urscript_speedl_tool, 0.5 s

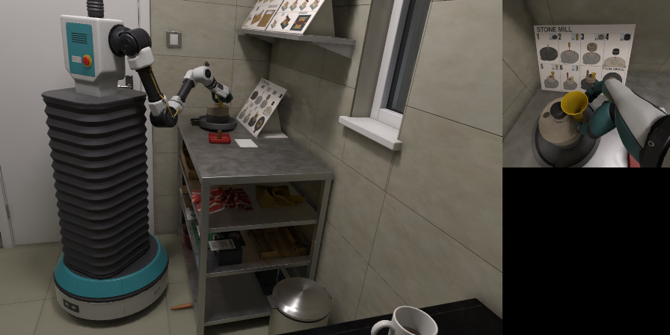R -135 376 1933, -8 79 61, 99 0 13, 51, tips 16 14 124, 23 80 125, 7 81 125, -10 40 60, -22 41 54. Base. Camera 1390, 3 36 93, 100 -8 0

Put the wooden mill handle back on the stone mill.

speedl(in_tool([-0.055, -0.014, -0.090, 0.28, -0.22, -0.29]), a=5)
rq_move(111)
set_thumb([-0.002, 0.000, 0.000])
set_index([0.000, 0.000, 0.000])
set_middle([0.000, 0.000, 0.000])
set_ring([0.000, 0.000, 0.006])
set_little([-0.001, 0.000, 0.005])
set_base([0.000, 0.000, 0.000])
